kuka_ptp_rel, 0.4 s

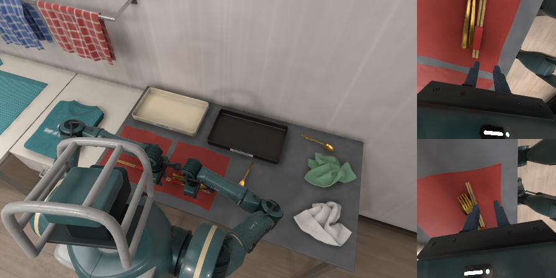R joints 53 26 -75 116 -121 102 172, 340 -58 45, 1 -1 -100, -100 0 -1, 32. L joints 78 35 -98 121 73 -83 -3, 339 98 57, 0 1 -100, -100 1 0, 31. Torso joints 445. Base. Camera -62 -287 1122, 52 21 -83, 34 -94 -3

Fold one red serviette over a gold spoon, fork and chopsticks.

R: PTP_REL {A1 -4.05, A2 1.87, A3 2.79, A4 3.18, A5 -2.36, A6 1.94, A7 -0.28}
L: PTP_REL {A1 -1.41, A2 -4.48, A3 -0.64, A4 -1.84, A5 -1.53, A6 0.07, A7 2.95}
